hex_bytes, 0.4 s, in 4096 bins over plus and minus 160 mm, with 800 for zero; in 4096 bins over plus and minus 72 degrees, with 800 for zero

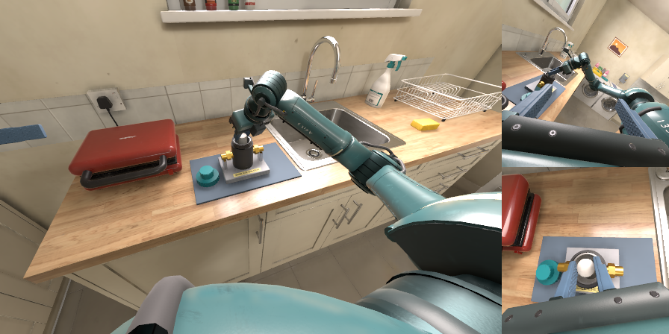R -28 309 495, -33 82 47, 83 0 56, 28. L -307 125 192, 88 7 47, 46 -36 -81, 110. Camera 461, 0 67 74, 100 0 0

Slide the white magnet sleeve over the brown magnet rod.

8078017F88077F88059FF800800800800800800000
